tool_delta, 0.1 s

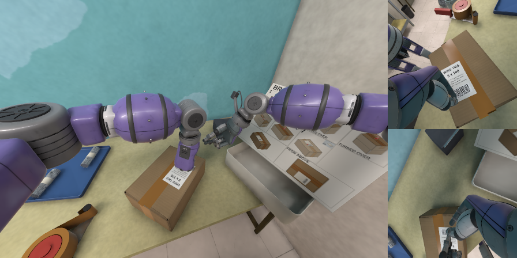R 51 346 379, -91 37 -19, 31 91 28, 0, tips 15 37 124, 16 59 125, 6 44 75, -10 41 66. L -20 400 322, 20 85 49, 35 -53 77, 0, tips 15 -40 124, 17 -52 124, 6 -44 68, -10 -41 61. Base. Camera 546, 0 60 80, 100 0 0

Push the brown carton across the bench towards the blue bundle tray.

R481519500502521524500t500504500i500496500m500500500r500500500 L477495497492521479500t500497500i500501500m500500503r500500502 B500500500
